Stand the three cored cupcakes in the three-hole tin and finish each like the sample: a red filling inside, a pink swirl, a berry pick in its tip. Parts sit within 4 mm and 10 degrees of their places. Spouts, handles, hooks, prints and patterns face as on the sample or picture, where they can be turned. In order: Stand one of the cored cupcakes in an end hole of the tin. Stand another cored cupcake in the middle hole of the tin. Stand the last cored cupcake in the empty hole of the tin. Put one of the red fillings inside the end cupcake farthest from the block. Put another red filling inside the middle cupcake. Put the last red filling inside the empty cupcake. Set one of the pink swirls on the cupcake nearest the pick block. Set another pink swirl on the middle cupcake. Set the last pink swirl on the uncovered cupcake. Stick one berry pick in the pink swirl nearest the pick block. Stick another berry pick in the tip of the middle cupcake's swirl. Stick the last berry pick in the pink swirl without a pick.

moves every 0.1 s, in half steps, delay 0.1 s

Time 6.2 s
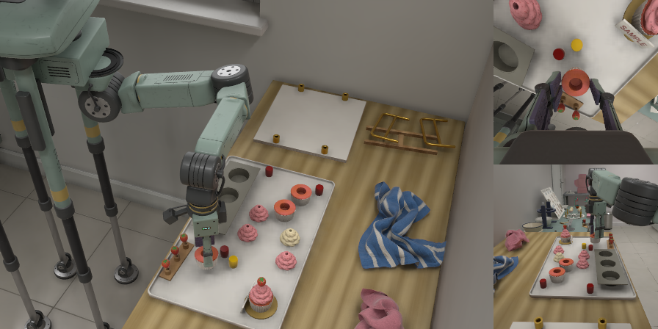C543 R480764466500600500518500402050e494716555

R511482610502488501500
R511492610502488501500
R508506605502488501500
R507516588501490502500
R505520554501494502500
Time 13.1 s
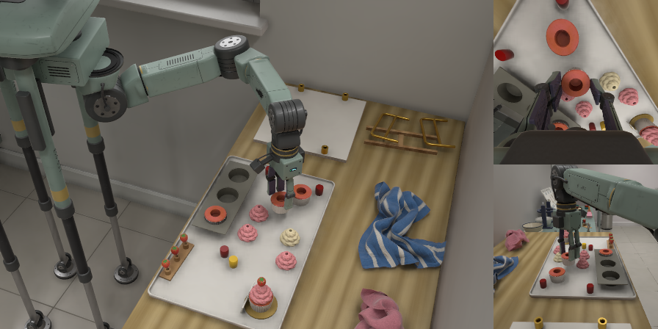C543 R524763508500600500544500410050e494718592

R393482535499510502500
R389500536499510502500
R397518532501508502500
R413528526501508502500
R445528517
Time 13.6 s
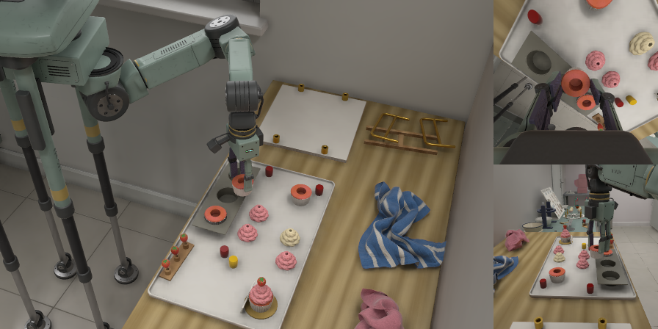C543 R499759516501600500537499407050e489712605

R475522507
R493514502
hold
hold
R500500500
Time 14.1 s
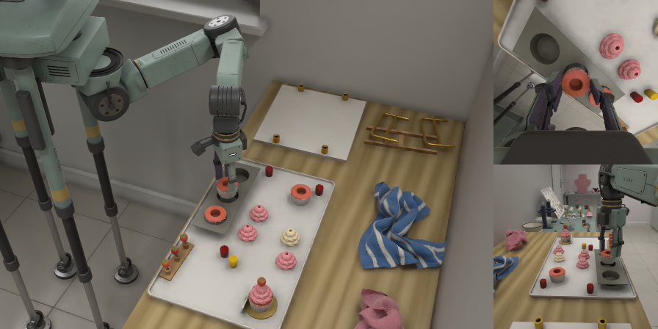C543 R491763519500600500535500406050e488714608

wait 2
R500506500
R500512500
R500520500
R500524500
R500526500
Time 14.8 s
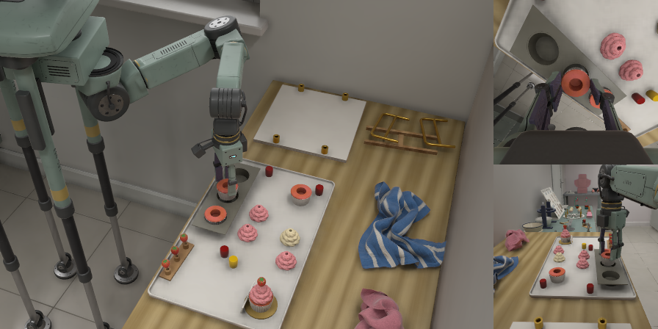C543 R491765519500600500535500406050e488715609

R500524500
R500518500
R500510500
R500504500
hold
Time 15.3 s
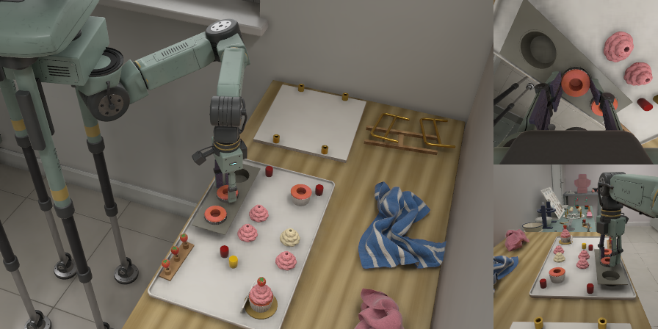C543 R491771519500600500535500406050e489717609

hold
R500500500500500500511
hold
hold
hold
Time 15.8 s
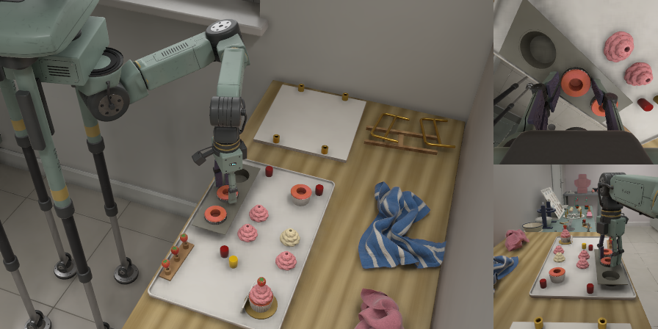C543 R491771519500600500535500406061e489717609

R500496500
R500488500
R510474501500500500506
R529464502500502500500
R558464503500504500500
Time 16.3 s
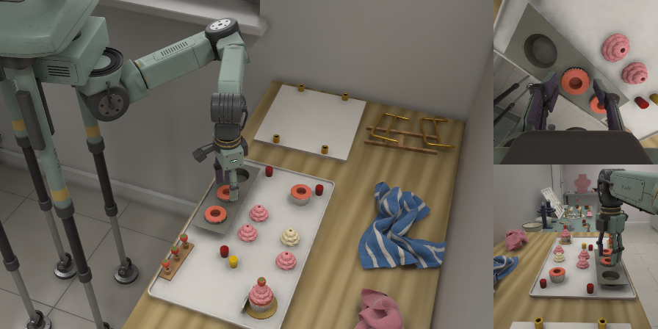C543 R493767519500600500535500406064e489716609

R584472504500506500500
R603484506500508500500
R611492506500508500500
R611500504501508498500
R611506504501506498500
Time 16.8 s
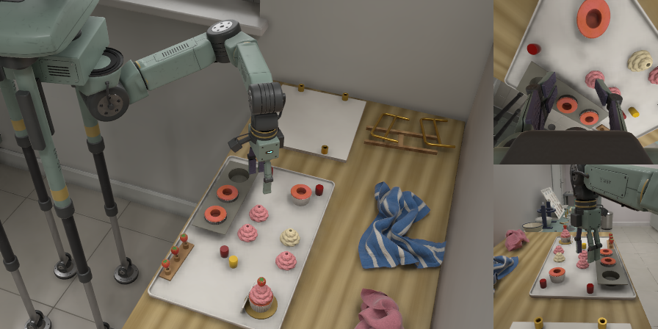C543 R516762519499600500529500404067e490716606

R605512506501506498500
R593518505499506498500
R566522503
R535522502501502498500
R515516500
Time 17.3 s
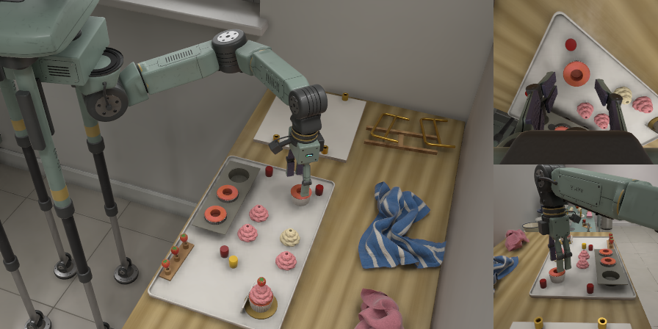C543 R538766520499600499525500403067e493719598

R502508499
hold
hold
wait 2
R500504500
R500510500
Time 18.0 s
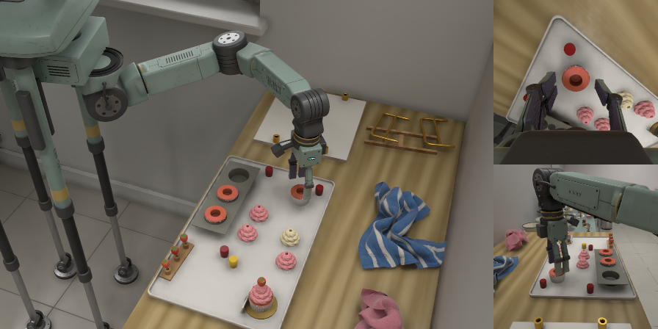C543 R539767520500600500525500403067e494720597

R500518500
R500520500500500500492
R498516499
R498512499
R500506500
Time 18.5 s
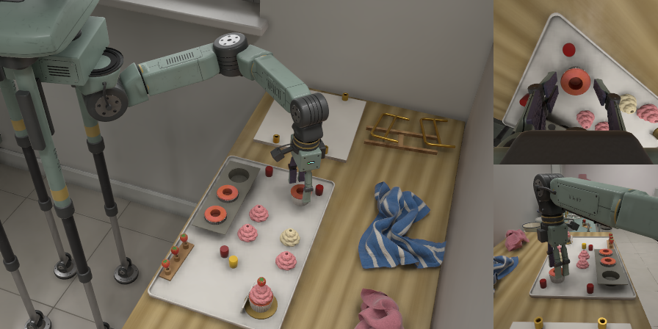C543 R538771520500600500525500403060e494722598

hold
hold
R500500500500500500491
hold
hold
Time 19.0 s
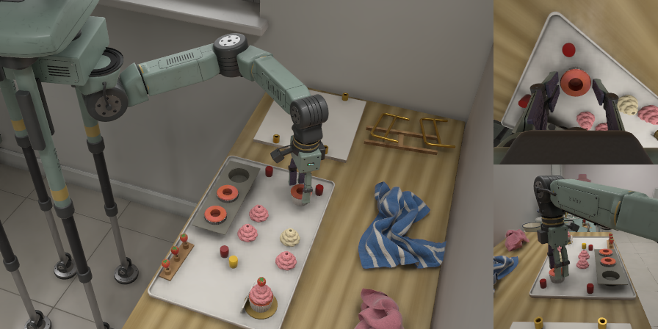C543 R538772520500600500525500403058e494722598

hold
hold
hold
R498490501500502500497
R493476504
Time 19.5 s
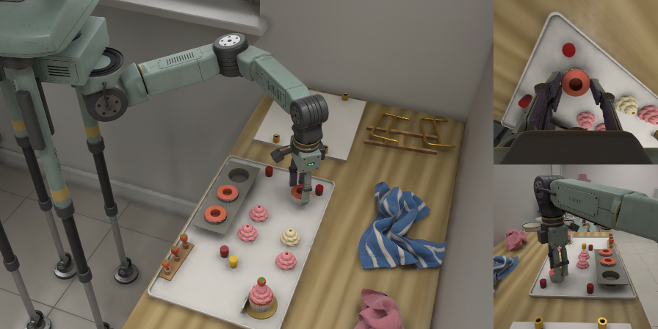C543 R538772520500600500525500403051e494722598

R469458514500502500490
R441448524500504500500
R412452534498506499504
R398468540500508500500
R391482544500508500500
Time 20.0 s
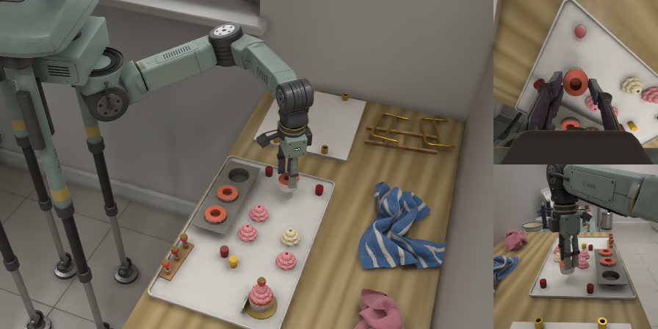C543 R528762525501600499521499402046e490717606

R391492544501508502500
R400504541501508502500e458488563
R438506525e472486538
R477504508
R498502499499500502497
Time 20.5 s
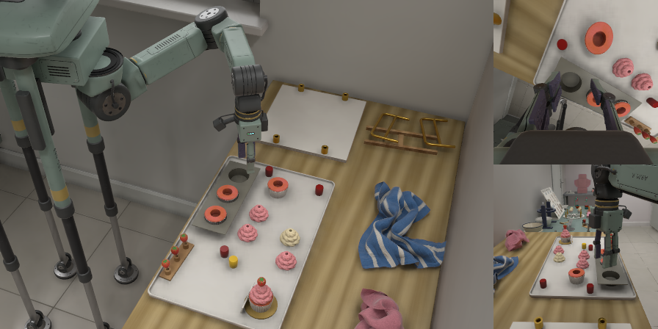C543 R504760535501600500515500401052e481714622

R500502500
hold
R500500500500500500518
R507498498
R514492494
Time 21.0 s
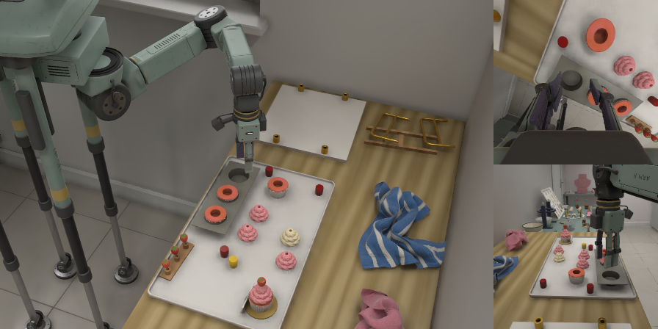C543 R503761535501600500515499401051e481714622

R540494485
R569504473
R585520467
R583532467499498502500
R559534476500498500500
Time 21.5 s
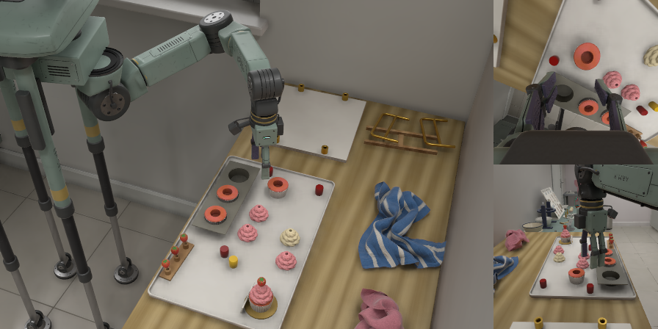C543 R516761530500600500515500401067e485715614

R531530486
R509518497
hold
hold
hold
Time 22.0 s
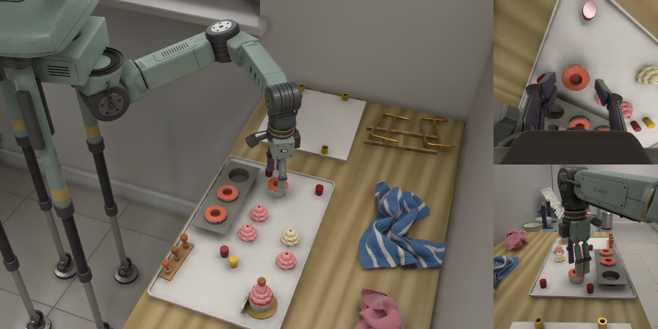C543 R524767527500600500516500401067e489718609

hold
R500506500
R502512501
R502518501
R500520500500500500492
R500518500
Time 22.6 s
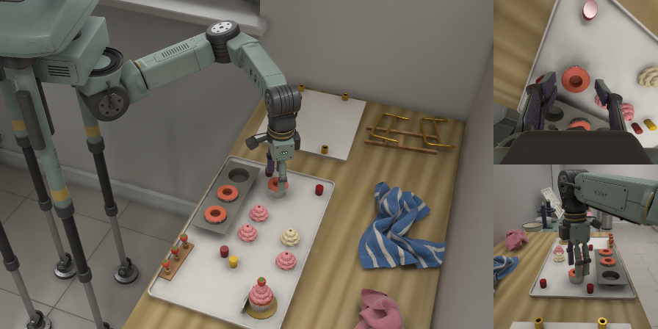C543 R524769527500600500516500401067e489719610

R500510500
R500504500
hold
R500500500500500500490
hold
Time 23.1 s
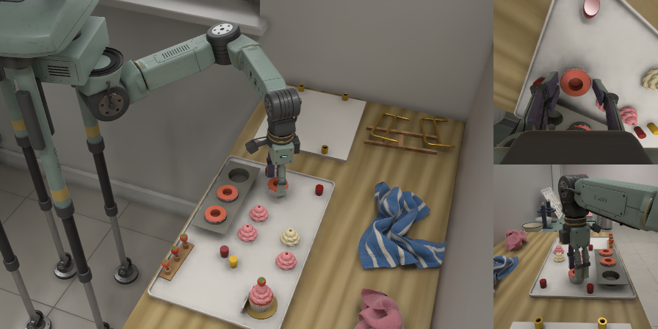C543 R524772527500600500516500401059e489720610

hold
hold
hold
hold
R499492502
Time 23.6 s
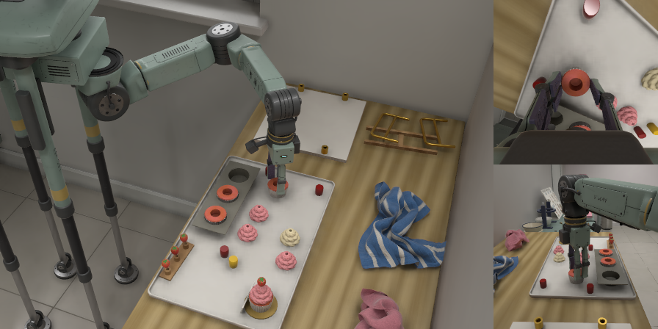C543 R524772527500600500516500401050e489720610

R495480503500502500497
R474460509500502500490
R451450519500504500490
R424456529500506500500
R407470537502506501504
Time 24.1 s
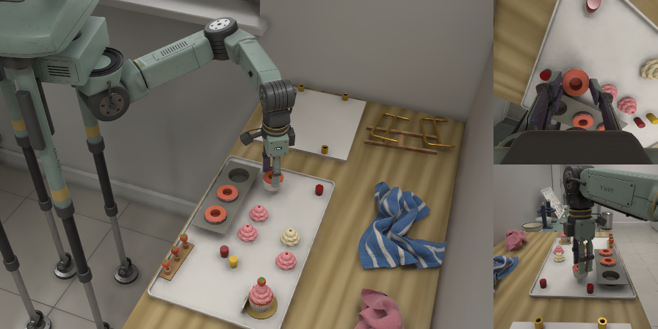C543 R519765529500600500514500401047e487717613

R406488536501506502505
R417500532501506502500
R448512520499504502500
R474514509
hold
